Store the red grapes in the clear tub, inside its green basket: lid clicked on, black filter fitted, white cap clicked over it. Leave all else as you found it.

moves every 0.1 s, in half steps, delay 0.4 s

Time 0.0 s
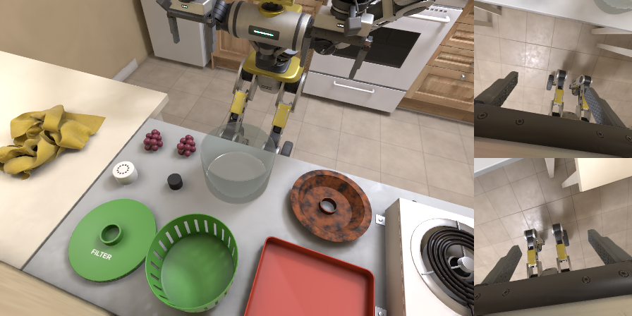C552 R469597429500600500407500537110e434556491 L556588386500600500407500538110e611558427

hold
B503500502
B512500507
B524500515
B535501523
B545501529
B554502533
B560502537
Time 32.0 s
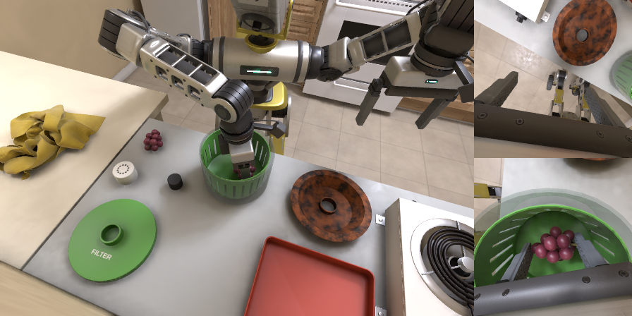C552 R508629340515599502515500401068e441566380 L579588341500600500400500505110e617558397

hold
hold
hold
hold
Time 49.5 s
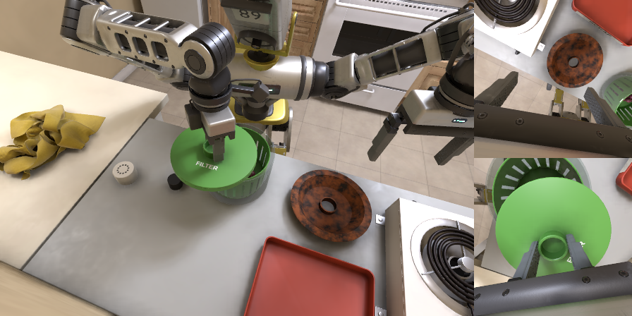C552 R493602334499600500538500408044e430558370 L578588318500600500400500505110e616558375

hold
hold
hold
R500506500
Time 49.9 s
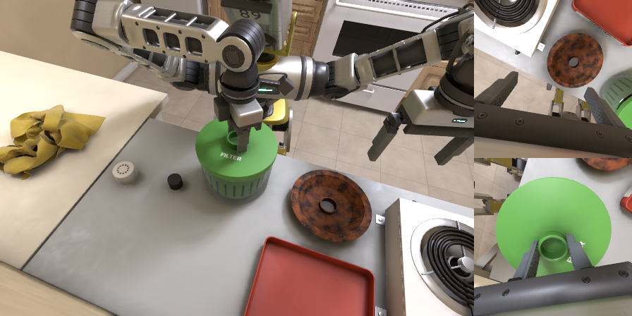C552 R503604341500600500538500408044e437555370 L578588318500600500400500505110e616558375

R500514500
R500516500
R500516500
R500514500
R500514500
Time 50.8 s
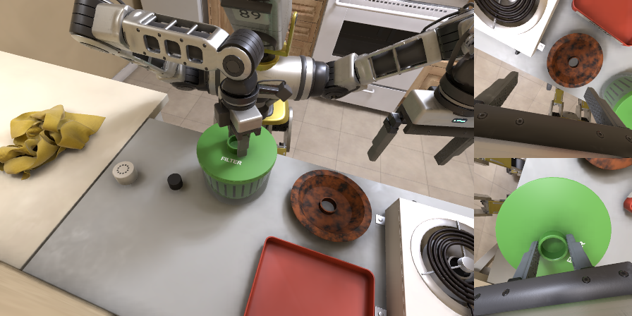C552 R503608341500600500538500408044e436556369 L578588318500600500400500505110e616558375

R500520500
R500530500
R500538500
hold
R498536501
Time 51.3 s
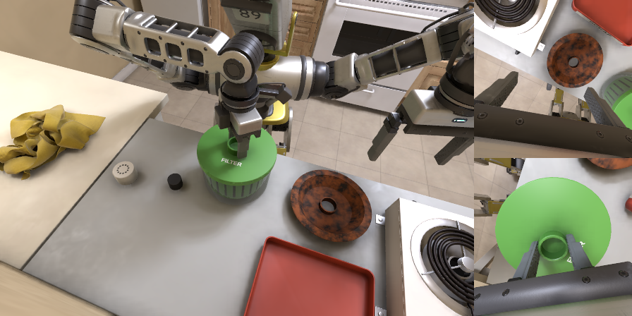C552 R503609341500600500538500408044e436556368 L578587319500600500400500505110e616558375

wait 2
R498518499
R498502499e504494505
R499488498
R499480496
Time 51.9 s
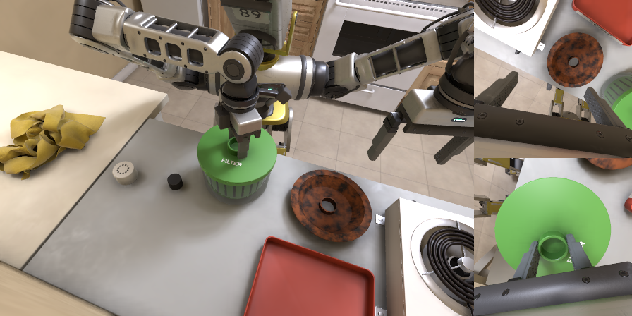C552 R503609341501600499538499407044e436556368 L578588319500600500400500504110e616558375

R499480498
R500490500
hold
hold
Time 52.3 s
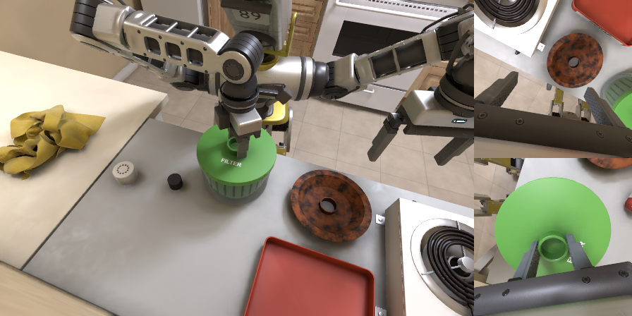C552 R503608340500600500538500408044e437556369 L578588318500600500400500504110e616558375

R500506500
R500516500500500500515
R500514500
hold
hold
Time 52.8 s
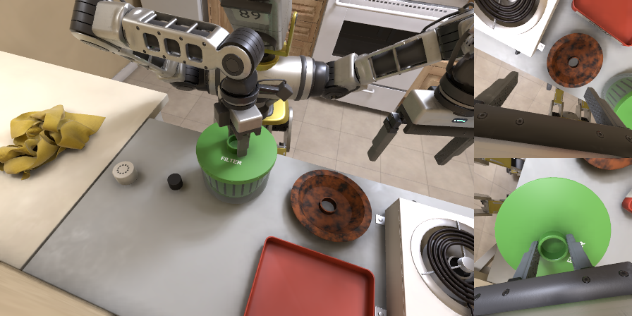C552 R503607340500600500538500408044e437555369 L578587318500600500400500505110e616558375

hold
hold
R500472500
R496442499
R476430497500502500500
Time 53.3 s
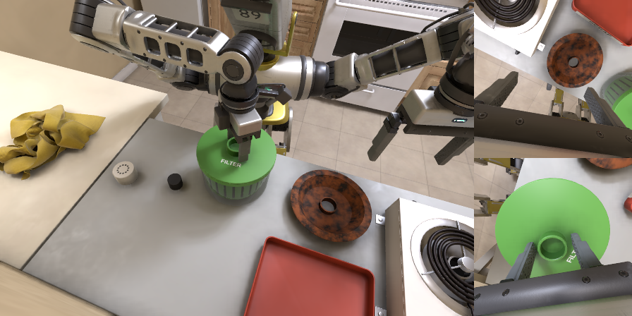C552 R503609340500600500538500408059e437556369 L578587318500600500400500505110e616558375

R450436492500506500497
R425464487500508500500
R407496484500508500500
R401522484501510502500
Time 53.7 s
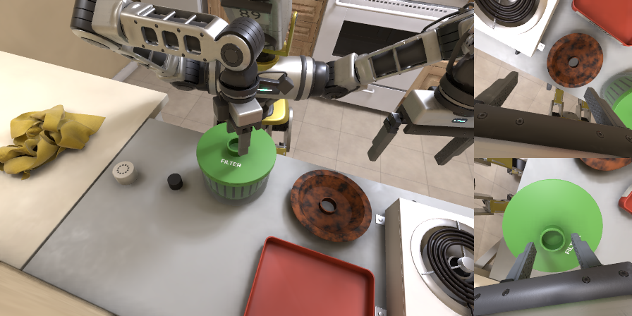C552 R502601340500600500538500408059e437554370 L578588319500600500400500504110e616558375

R407538484501510502497
R423558486501508502500
R438578490
R451590492500504500500e455540512
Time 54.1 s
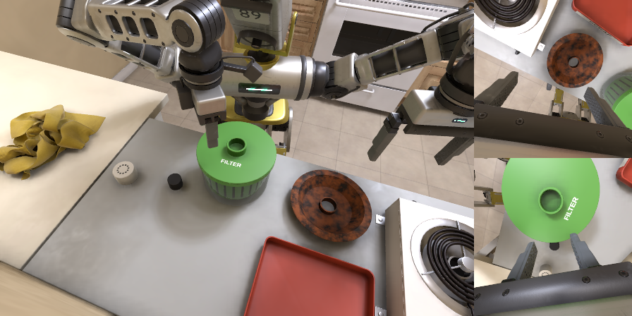C552 R485595337501600500533500405056e428556375 L578588318500600500400500504110e616558375

R462590493500504500500
R474576496
R485556498500502500500
R494530500
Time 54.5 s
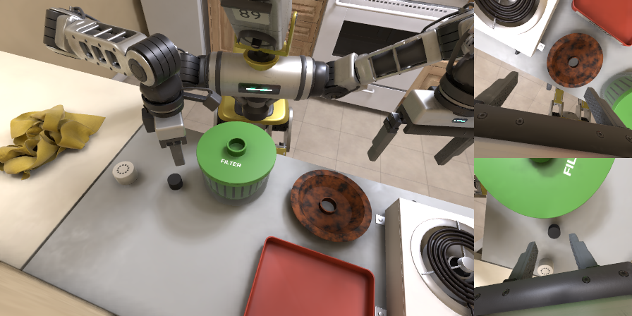C552 R469610335500600500528500404053e414565378 L578588318500600500400500505110e616558375

R498510501
hold
hold
R499522498498500501497
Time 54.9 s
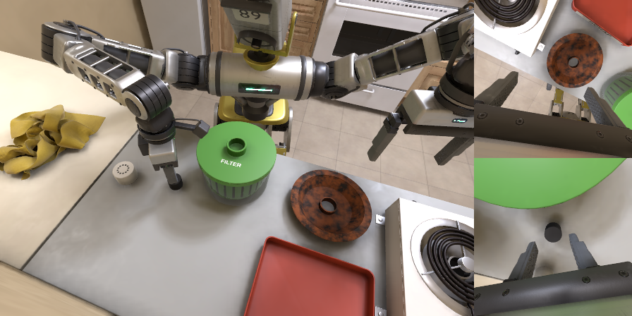C552 R464624334500600501526500403053e408572379 L578588318500600500400500504110e616558375

R499544498
R498546501500500500494
R500534500
R500518500
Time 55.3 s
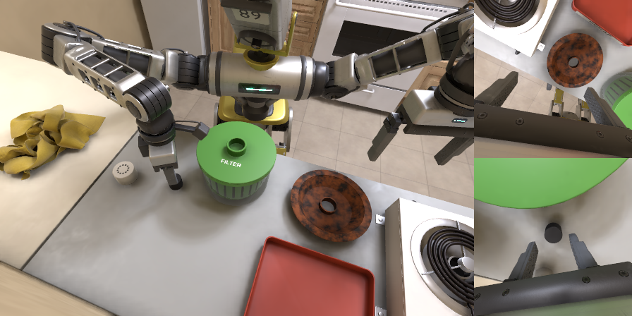C552 R464625334500600500526500403051e408573379 L578588318500600500400500505110e616558375

R500506500
hold
R500500500500500500494
hold
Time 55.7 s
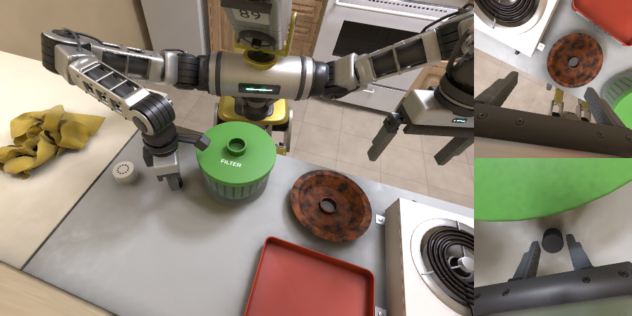C552 R464634334500600500526500403044e407576378 L578588318500600500400500505110e616558375

R500500500500500500494
hold
R500500500500500500494
hold
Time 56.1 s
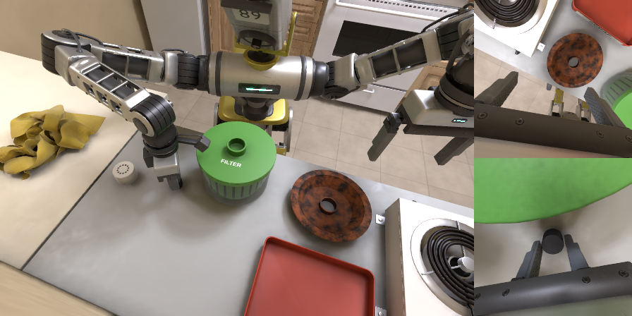C552 R464634334500600500526500403038e407576378 L578588318500600500400500505110e616558375

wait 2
R500474500
R502446499
R511422501e517466507
R518410503500498500500e525460505
R525404505e532458501
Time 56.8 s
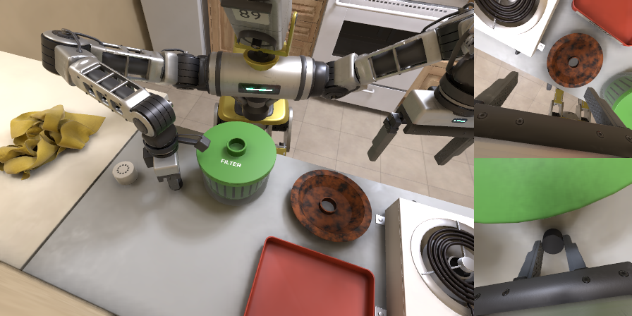C552 R464634334500600500526500403034e407576378 L578588318500600500400500505110e616558375

R531406505500496500500e537458497
R546414507500496500500e546456492
R559426509502494499500e553456488
R577446512500492500500
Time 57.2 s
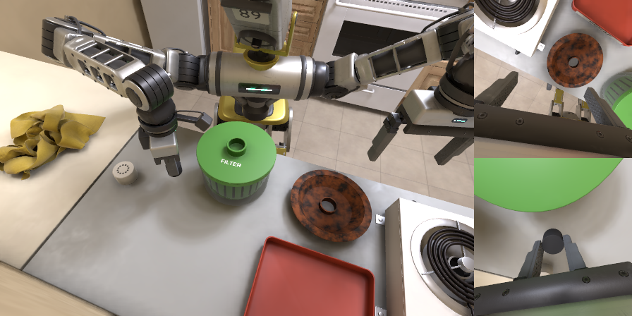C552 R466616334500600499527499404034e410570379 L578588318500600500400500504110e616558375

R590466514500492500500
R595484517500492500500
R593496516500492500500
R577506512499492498500
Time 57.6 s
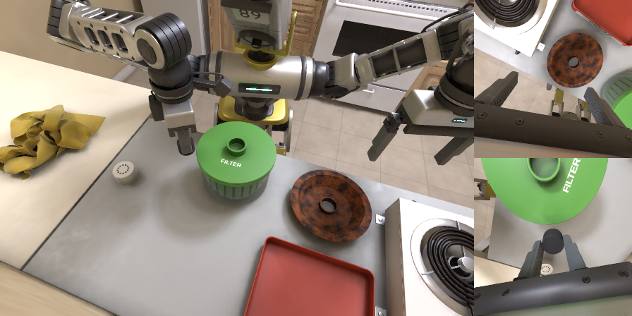C552 R477599336500600500530500405034e419561378 L578587318500600500400500505110e616558375

R557512508499494498500
R529510506
hold
hold
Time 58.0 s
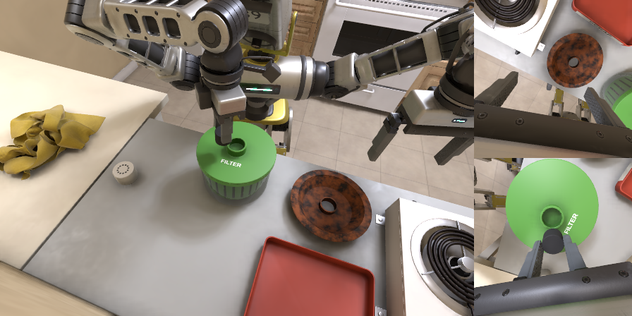C552 R497596339499600500536500407034e433554373 L578588318500600500400500504110e616558375

hold
R498508501
R498514501
R498516499
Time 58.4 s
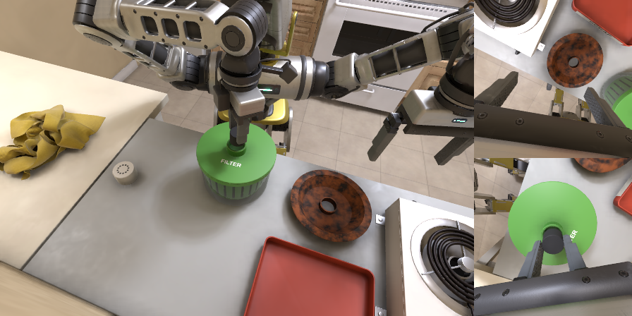C552 R503597340500600500538500407034e438553371 L578588318500600500400500505110e616558375

R498516501
R500518500
R500518500
R500516500
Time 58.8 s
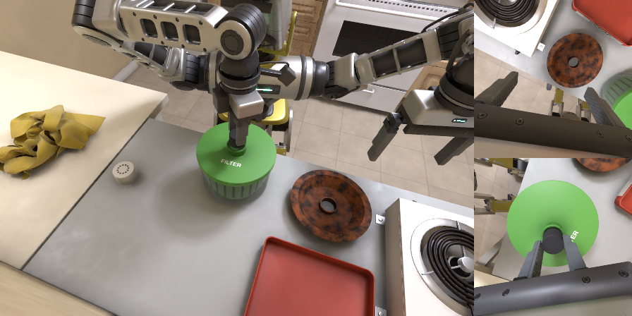C552 R502599340500600500538500407034e438553371 L578588318500600500400500505110e616558375

R500514500
R500508500
hold
R500500500
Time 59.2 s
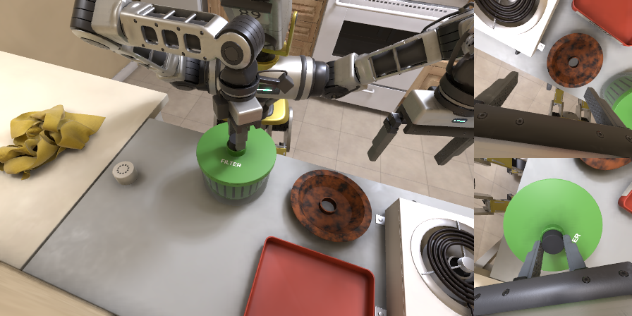C552 R502603340500600500538500407034e437554370 L578588318500600500400500504110e616558375

hold
R500500500502500499515
hold
hold
hold
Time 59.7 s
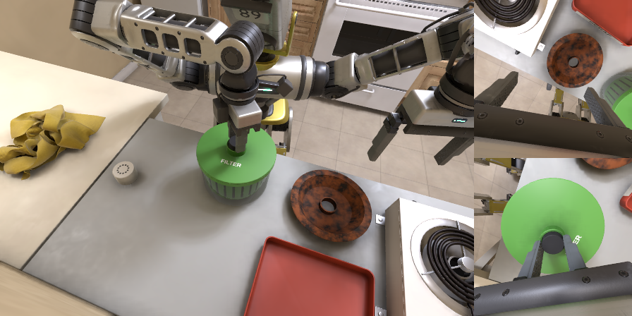C552 R502604340500600500538500407034e437555370 L578588318500600500400500504110e616558375

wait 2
R498472499
R491444499500500500503
R468438499
R439450500500500500503
R414478499
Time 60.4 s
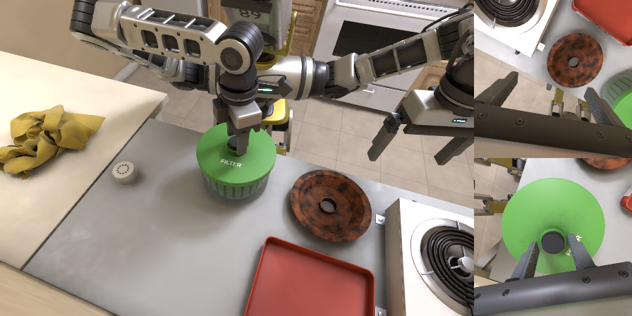C552 R502604340500600501538500407049e437555369 L578588318500600500400500504110e616558375

R403504498500500500503e430522532
R401524497
R403532498499500502503
R405538498
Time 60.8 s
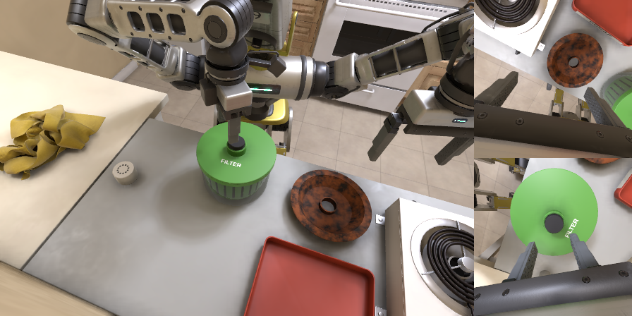C552 R495593340501600500538500407054e433554373 L578588318500600500400500504110e616558375

R406540500501500502503
R408542499
R408542499500500500503
R410544498
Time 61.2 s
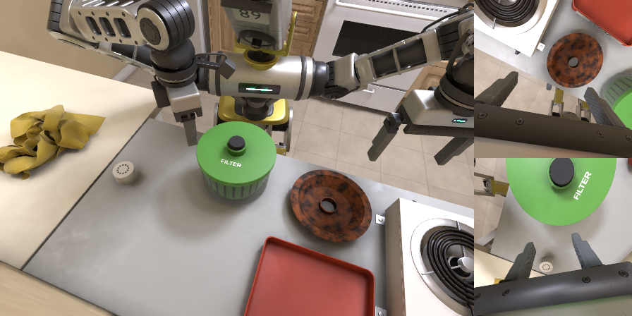C552 R474596340500600500538500407060e417561380 L578588318500600500400500505110e616558375

R411548498501500502503e457550538
R413554497
R422556499
R441554499
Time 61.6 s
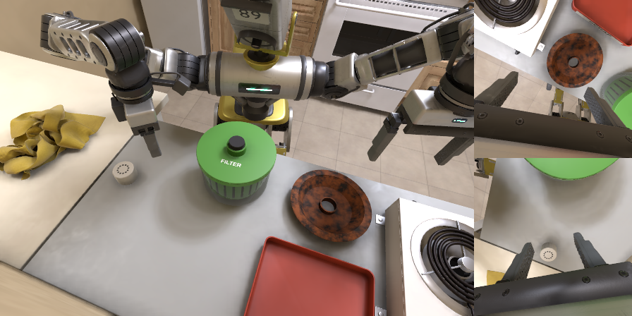C552 R454605339500600500538500407066e404572386 L578588318500600500400500505110e616558375

R462544499
R483526499
hold
R500500500
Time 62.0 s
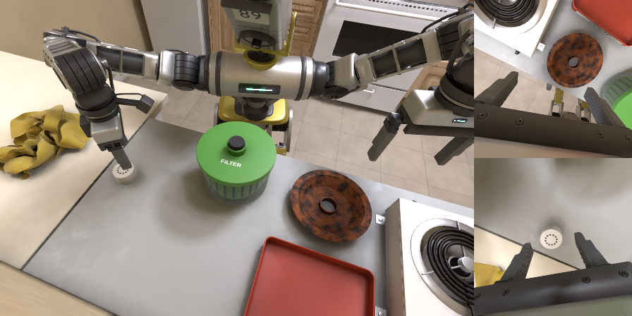C552 R436617339500600500538500407069e395584394 L578588318500600500400500504110e616558375

hold
R500502500
R502520501
R502538501
